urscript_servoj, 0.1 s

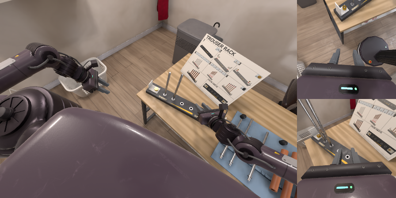R joints 74 54 -122 116 16 -26 72, 494 -64 140, 67 54 -51, 63 -78 0, 28. L joints 100 125 -108 124 -64 11 44, 301 415 190, 35 -36 -87, -71 -71 1, 41. Torso joints 723. Base. Head 31 60. Camera 110 36 697, 43 26 -87, 51 -86 0
servoj([1.2916, 0.9511, -2.1328, 2.0313, 0.2818, -0.4625, 1.2640]) # right
rq_move(191) # right
servoj([1.7467, 2.1882, -1.8909, 2.1637, -1.1203, 0.1999, 0.7737]) # left
rq_move(160) # left
set_torso([0.723])
set_base([0.000, 0.000, 0.0000])
set_head([0.5402, 1.0477])

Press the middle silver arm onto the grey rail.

servoj([1.3803, 1.0287, -2.1050, 2.0601, 0.0240, -0.4332, 1.3900]) # right
set_base([0.000, 0.000, 0.0002])
set_head([0.5389, 1.0478])
